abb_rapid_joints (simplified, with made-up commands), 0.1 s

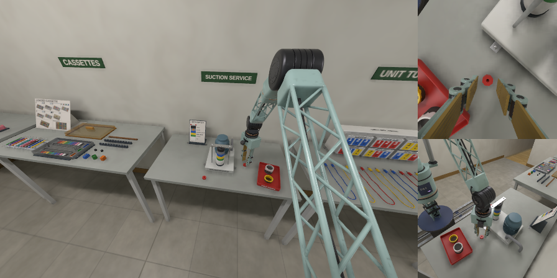R joints -4 55 89 0 36 -118, 898 66 63, 0 0 -100, 84 54 0, 46. Torso joints 148. Camera 67 224 834, 80 13 -58, 16 -99 0
MoveAbsJ [-4.3,54.8,89.1,-0.1,36.1,-118.5], v10, fine, tool0;
g_MoveTo 46.2;
Set_torso [148.0];

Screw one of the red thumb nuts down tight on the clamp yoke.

MoveAbsJ [-4.4,56.1,89.0,-0.2,34.8,-118.3], v100, fine, tool0;
